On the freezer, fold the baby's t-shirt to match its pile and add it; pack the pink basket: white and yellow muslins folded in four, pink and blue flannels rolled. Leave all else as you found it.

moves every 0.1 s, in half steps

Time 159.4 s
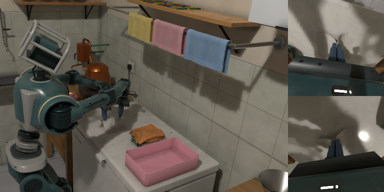C522 R479712674492600495553500415003e464649604 L455712659507600505447500585002e395665705

R504466498 L498466496
R503466497 L498468496
R503464497 L501468496
R503464497 L501468496
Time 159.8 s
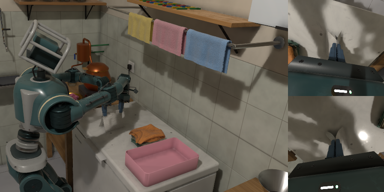C522 R479704673492600495553500415003e466645603 L455704659507600505447500585002e396661705

R504466495 L499466494
R504466495 L501466496
R504464495 L501468496e504476501
R504466495 L501468496e503468503
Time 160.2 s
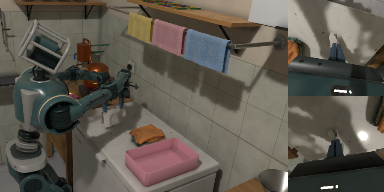C522 R479697672492600495553500415003e467640602 L456696658507600505447500585002e398657705

R503480497 L498482496e502478501
L498496499e499492502
L500500500
hold
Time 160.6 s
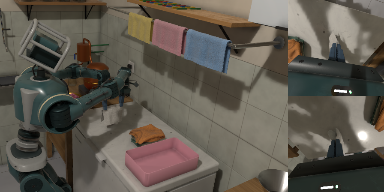C522 R479694672492600495553500415003e467639601 L456694658507600505447500585002e398654705

hold
hold
hold
hold
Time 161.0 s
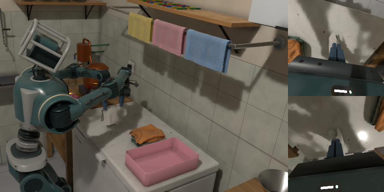C522 R479694672492600495553500415003e467639601 L456694658506600505447500585002e398654705

hold
hold
hold
hold
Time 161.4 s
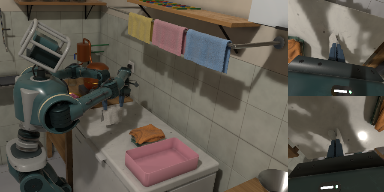C522 R479694672492600495553500415003e467639601 L456694658506600505447500585002e398654705

hold
hold
hold
hold
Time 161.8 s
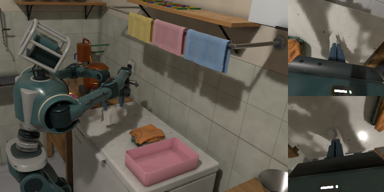C522 R479694672492600495553500415003e467639601 L456694657506600505447500585002e398654705

R505490488500510500500 L500492497500510500500
R508482478500520500500 L500482497500520500500
R510478472500524500500 L503478497500524500500
R510480472500524500500 L504480498500524500500
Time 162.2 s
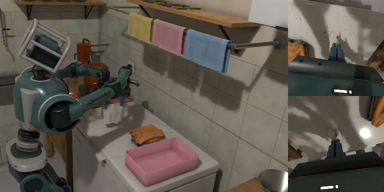C522 R480691668492600496543500410003e473636596 L456691657507600504457500590002e399653705

R510480472498524499500 L505480497500522500500
R509480474498522499500 L505480494500522500500
R510480472500522500500 L505480494500524500500e503478500
R510482472500524500500 L508482494498524499500
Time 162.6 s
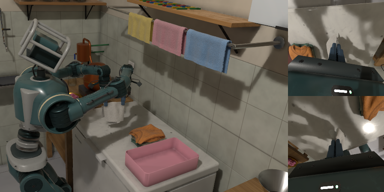C522 R482687663492600497529500404003e479631589 L457687656508600503472500596002e400649705

R510482472500524500500 L508484494498522499500
R512482473500522500500 L509484492500522500500e505480497
R513484472500522500500 L509484492500524500500e505478497
R514486470500524500500 L510484490500524500500
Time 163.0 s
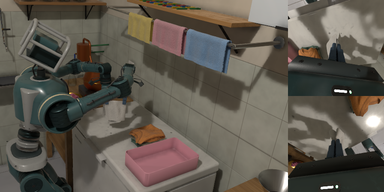C522 R484683657491600499511500401003e483628582 L459683655508600501489500599002e401645704

R513486472500524500500 L510486490500522500500
R514486473500522500500 L509486492500522500500
R516490471498522499500 L509488492500524500500
R517490473498524499500 L510490490500524500500
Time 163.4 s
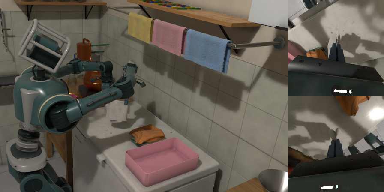C522 R488680650492600501491500400003e486626575 L461680652508600499509500600002e403644702

R519490471501524498500 L512492489501522498500
R519492471503522500500 L513492490501522498500
R519492471503522497500 L515490489503522500500
R521490471503524497500 L516492490504522498500
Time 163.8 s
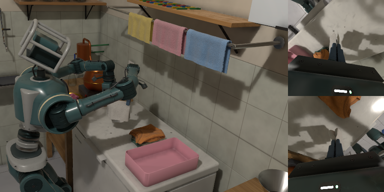C522 R491678644493600504474502403003e489624567 L464678650509600499526499597002e407643700

R523490469503522497500 L519492490504522498500
R523492469503522497500 L522492489504524498500
R524492468503524497500 L525492489504522498500
R524490468503524497500 L526492488504522498500
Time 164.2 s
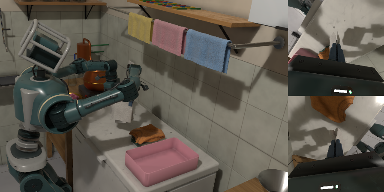C522 R495676637495600507458504409003e491622559 L470676647511599500542496590002e411642697

R524492468503524497500 L529492487503522500500
R524494468503524497500 L530494489503522500500
R525494466503522497500 L533494488503522497500
R525492466503522497500 L534494487503522497500
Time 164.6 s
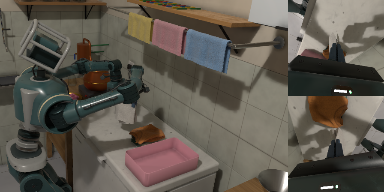C522 R500674630498599510443507418003e493620550 L476674644512599499557493582002e415641692

R524494468503522497500 L537494486504522498500
R525494466503524497500 L538496485504524498500
R525494466503524497500 L541496485504522498500
R522496467503522497500 L541496485504522495500
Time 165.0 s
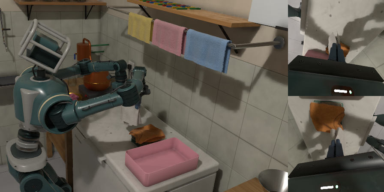C522 R505673623502599513430510430003e493620542 L485673641513599500570491570002e421640686

R525498466503522497500e497492466 L544498484504522495500
R524498468503522497500 L544498484504522498500
R524496468503524497500 L545498483504522498500
R524498468501522498500 L542500483503522497500
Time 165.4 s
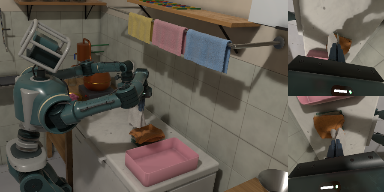C522 R510673616506599514420513441003e492619534 L493672638515599500580488559002e426638678

R514500480501512498500 L526500490
R505500494500504500500 L508500499501504498500
hold
R500500500500500500500
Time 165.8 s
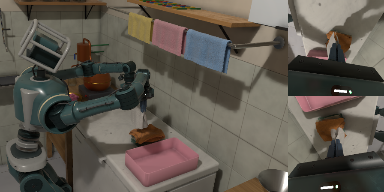C522 R512672613507599514416514448003e492619532 L498672636516599500584486552002e428638675

hold
hold
hold
hold
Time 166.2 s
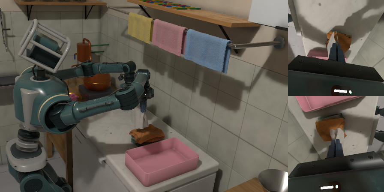C522 R512672613507599515416514448003e492619532 L498672636516599500584486552002e428638675

hold
hold
hold
hold
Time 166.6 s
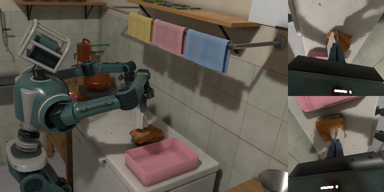C522 R512672613507599515416514448003e492619532 L498672636516599500584486552002e428638675

hold
hold
hold
hold
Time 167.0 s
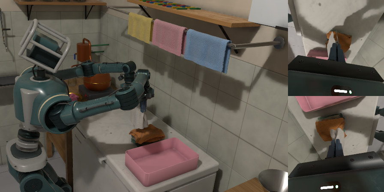C522 R512672613507599515416514448003e492619532 L498672636516599500584486552002e428638675

hold
hold
hold
hold
B500498500
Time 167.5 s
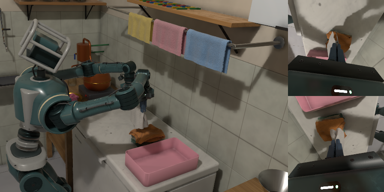C522 R512672613507599515416514448003e492619532 L498672636516599500584486552002e428638675

B500493500
B500488500
B500483500
B500479500
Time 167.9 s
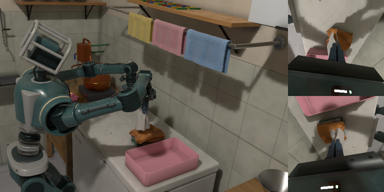C522 R516672608507599515416514448003e495619528 L501672631516599500584486552002e430638671

B500475500
B500472500
B500470500
B500467500
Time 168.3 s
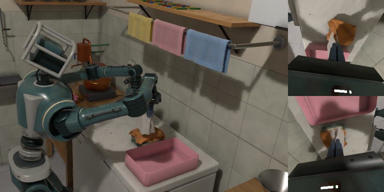C522 R522672597507599515416514448003e501619518 L508672620516599500584486552002e437638661

B500465500
B500464500
B500463500
B500463500
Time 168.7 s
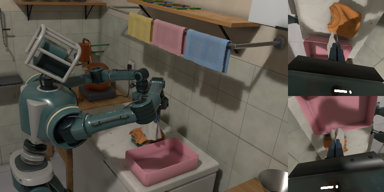C522 R531672584507599515416514448003e509619504 L516672607516599500584486552002e445638648

B500464500
B500465500
B500467500
B500470500
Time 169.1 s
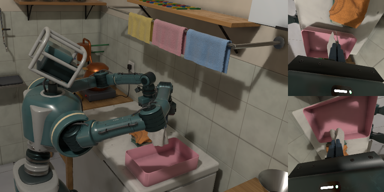C522 R539672571507599515416514448003e518619491 L524672594516599500584486552002e453638634

B500472500
B500475500
B500479500
B500484500
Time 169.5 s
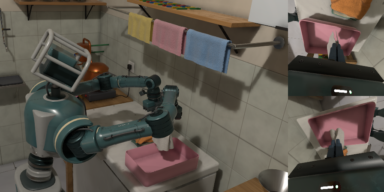C522 R544672562507599515416514448003e523619482 L530672585516599500584486552002e459638625

B500488500
B500493500
hold
hold
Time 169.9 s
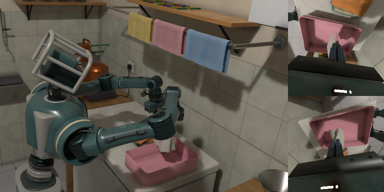C522 R545672560507599515416514448003e525619479 L531672583516599500584486552002e461638622

hold
hold
hold
R500500500
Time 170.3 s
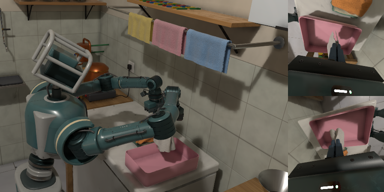C522 R545672560507599515416514448003e525619479 L531672583516599500584486552002e461638622

hold
hold
hold
hold
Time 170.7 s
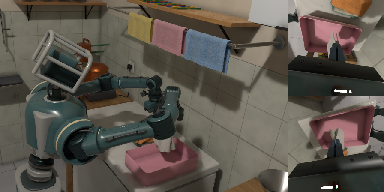C522 R545672560507599515416514448003e525619479 L531672583516599500584486552002e461638622

R512506505501500498500 L513506506501500498500
R525510510503500497500 L525510510504500495500
R532514511502500494500 L531514513504500495500
R530514511502500494500 L530514511502500494500
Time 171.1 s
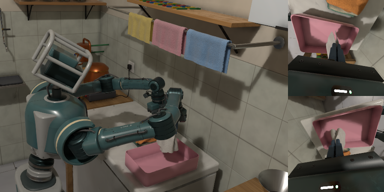C522 R551675562510598516417517448003e526620480 L536675585519598501584483552002e462639620

R527514512504500495500 L528516510502500494500
R527516512504502495500 L527516512504500495500
R528516510505502494500 L527516512504500495500
R525518510504500493500 L525518510505500494500
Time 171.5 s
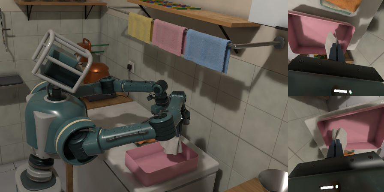C522 R556678564514597519417522449003e527622482 L542678587523597504583479551002e463640618

R525518510502500494500 L524518509504500493500
R522518511504500495500 L522518511502500494500
R521518509504500495500 L522520511504500495500
R522518508504500495500 L522520511504500495500
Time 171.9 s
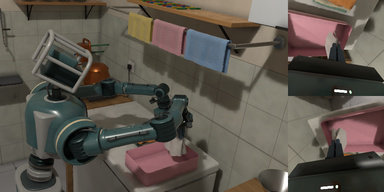C522 R561682566518596521418526449003e528625484 L547683589527596506582474551002e464642616

R522520511504500495500 L521520509504500495500
R520522511502500494500 L520520511504500495500
R518520510502500494500 L520520511502500494500
R516522508504500495500 L518522510502500494500
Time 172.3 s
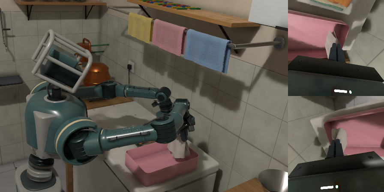C522 R566687569521595523419530449003e529627486 L551687592530595508581470550002e465645614

R516522508504502495500 L516522508504498495500
R518522510504502495500 L516522508504500495500
R517524511503500497500 L517524511
R515526513 L515528513501500498500
